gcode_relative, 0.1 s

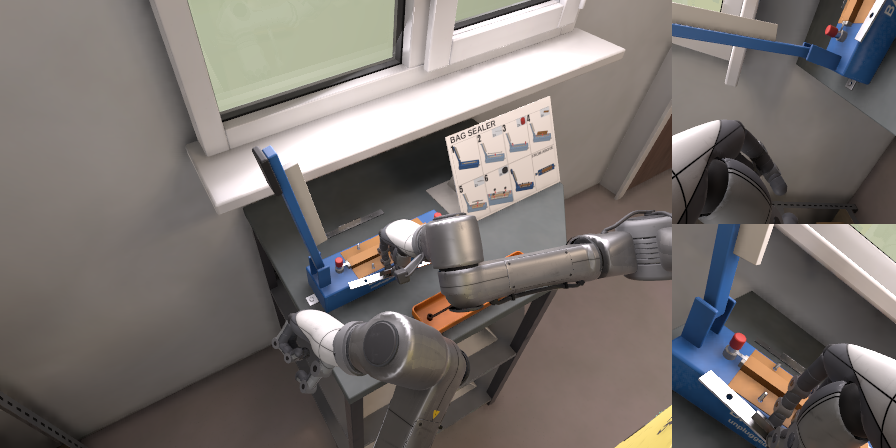R 563 -103 802, 7 0 -100, 100 -5 7, 0, tips 17 44 134, 24 58 135, 3 55 135, -11 46 60. L 451 171 872, 10 57 -82, -100 7 -7, 9, tips 17 -33 122, 19 -69 123, 6 -47 80, -11 -44 71. Base. Camera 152 238 1506, 60 -32 -73, -52 -85 -5

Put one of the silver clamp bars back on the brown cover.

T1 G91 G1 X6.8 Y-7.6 Z6.9
T2 G91 G1 X0.0 Y0.0 Z0.0 A0.0 B0.0 C0.0 S8.5
